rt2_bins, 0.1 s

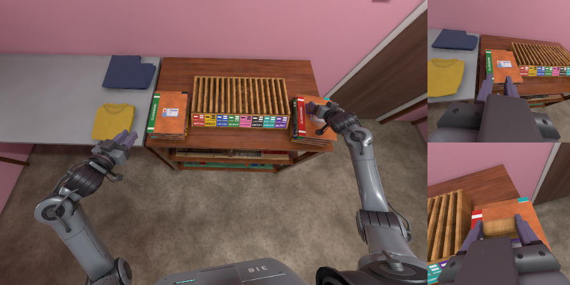R 591 -592 136, 78 -24 -58, -29 -96 0, 69. L 496 272 255, 83 -34 -44, -37 -93 0, 28. Base. Camera 216 -8 790, 36 -5 -93, -14 -99 0

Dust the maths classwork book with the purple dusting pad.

0 127 122 128 128 128 128 93 128 128 128 128 128 128 180 128 128 128
